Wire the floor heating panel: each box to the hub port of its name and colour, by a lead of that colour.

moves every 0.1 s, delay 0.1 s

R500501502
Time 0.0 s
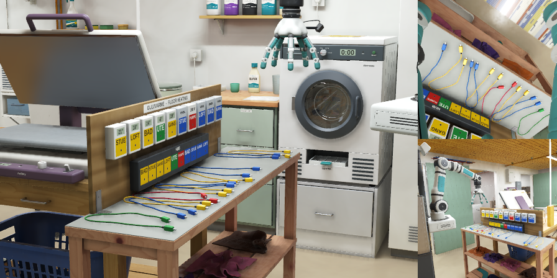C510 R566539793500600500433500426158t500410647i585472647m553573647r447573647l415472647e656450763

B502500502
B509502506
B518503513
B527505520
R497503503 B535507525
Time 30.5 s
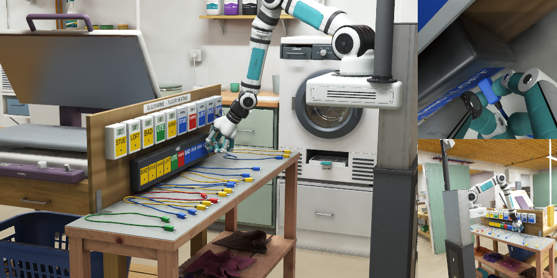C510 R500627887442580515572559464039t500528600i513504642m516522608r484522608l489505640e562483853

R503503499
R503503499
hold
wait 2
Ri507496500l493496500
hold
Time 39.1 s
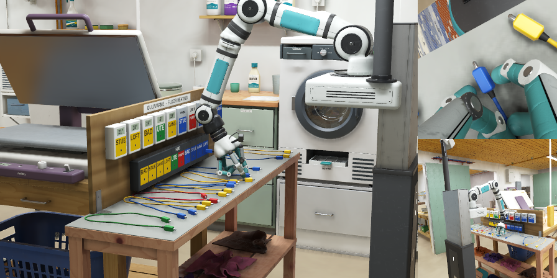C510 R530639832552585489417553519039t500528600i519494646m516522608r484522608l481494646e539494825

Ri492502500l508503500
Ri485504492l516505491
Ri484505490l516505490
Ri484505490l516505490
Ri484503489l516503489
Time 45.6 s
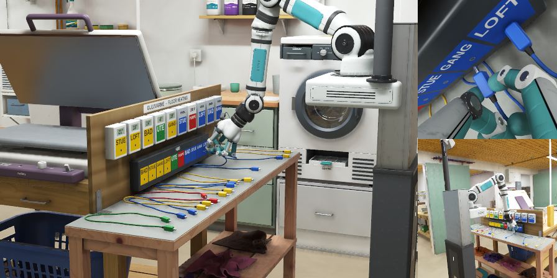C510 R502627871436576511566562457039t500528600i513498643m516522608r484522608l488499643e560481849

R493505502500499499500
R495502502
R495500502
R496499502
R495499503
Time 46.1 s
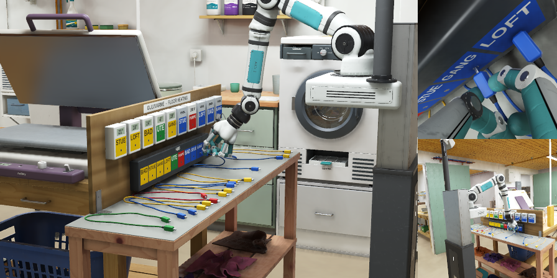C510 R498628872436577510567561458039t500528601i513498643m516522608r484522608l488499643e558483849

R493498504
R492498504500500501500
R492498504
R493499504
R495499503
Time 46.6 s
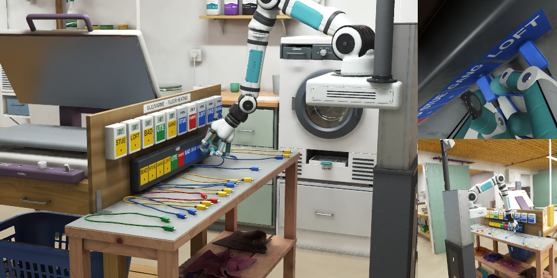C510 R496628873436577510567561458039t500528600i513502642m516522608r484522608l488503641e558483849

hold
hold
R496500502
R495500503
R495500503
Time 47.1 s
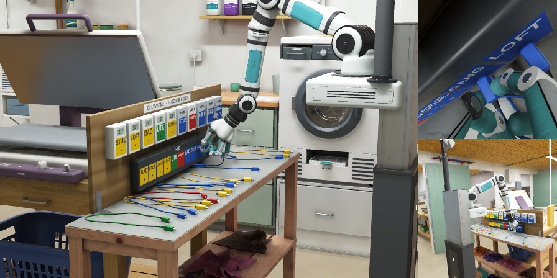C510 R496628873436577510567561458039t500528601i512502641m516522608r484522608l488503641e558483849

hold
R496500502
hold
hold
R499501501
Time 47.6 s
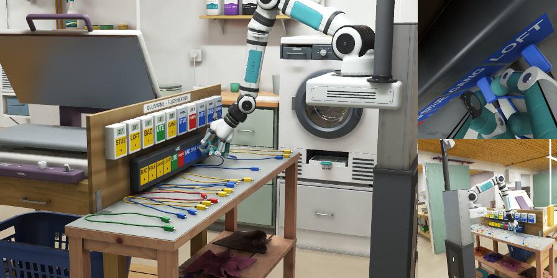C510 R495628873436577510567561458039t500528600i512502641m516522608r484522608l488503641e557483849

R501502500
R501502500
hold
R500500500
hold
Ri501498498l498498498
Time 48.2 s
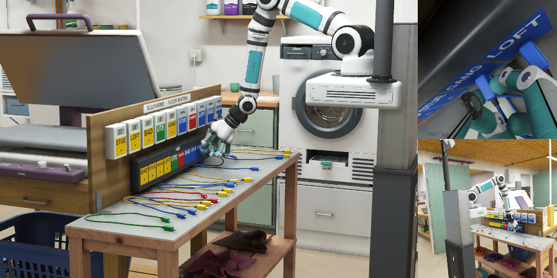C510 R496628873436576510567561458039t500528600i513500642m516522608r484522608l488501642e557483849

Ri507497500l493496500
Ri507496500l493496500
Ri507496499l493496500
Ri506496502l493496502
Ri502497504l497497504
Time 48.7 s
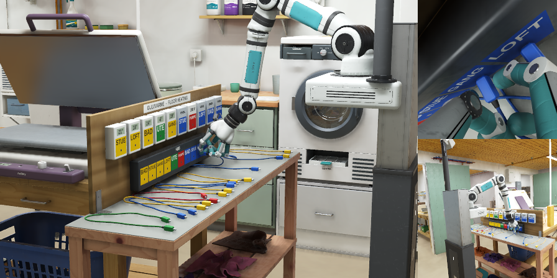C510 R495628873436576510567562458039t500528601i520496641m516522608r484522608l481497641e557483849

Ri497499502l502498503
Ri496500502l504499502
Ri498500502l502499502
hold
Rl500500501
hold
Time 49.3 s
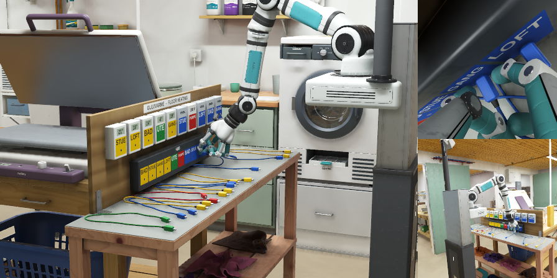C510 R496628873436576510567562458039t500528600i520494646m516522608r484522608l480494647e558483849

hold
R507495498500499500500
R513491496500496500500
R515489495500490500500
R515492495500485499500
R514493497501482499500
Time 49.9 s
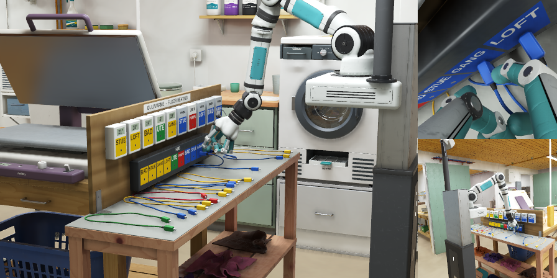C510 R500624871435576504571561465039t500528600i519494646m516522608r484522608l481494647e561480850

R515494496501481499500
R515493495501481499500
R514494494501481499500
R513495493501481500500
R514495493501481500500
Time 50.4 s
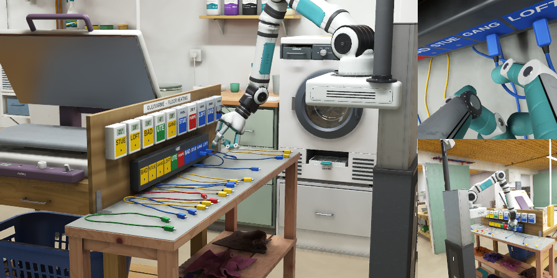C510 R507621868439578484579561492039t500528600i519494646m516522608r484522608l481494647e567477854

R514495493501481499500
R513496492501481499500
R512497490501481500500
R512497490501481500500
R511497490501481500500
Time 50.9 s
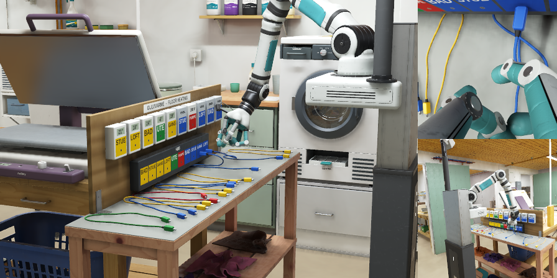C510 R514618863448579466577560521039t500528600i519494646m516522608r484522608l481494647e571475856

R511498489501481500500
R510499487501481500500
R510499487501481500500
R509499486501481500500
R508499485501481500500
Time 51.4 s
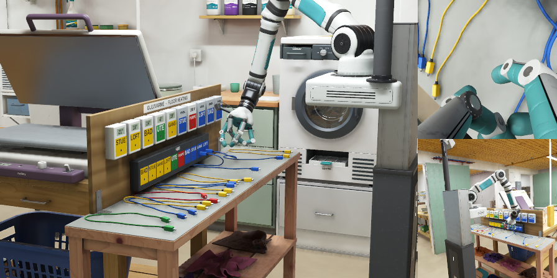C510 R520617857463580452565559548039t500528601i519494646m516522608r484522608l481494647e571475855

R507499484501481500500
R507500484501481501500
R506500484501481501500
R506501483501481501500
R505501482501481500500
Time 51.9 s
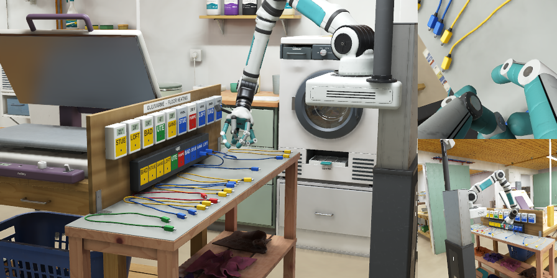C510 R524616849481580444543558569039t500528600i519494646m516522608r484522608l481494647e567475852

R504501482501481500500
R503501482501481501500
R503502481501481501500
R502502480501481501500
R501502480500481501500
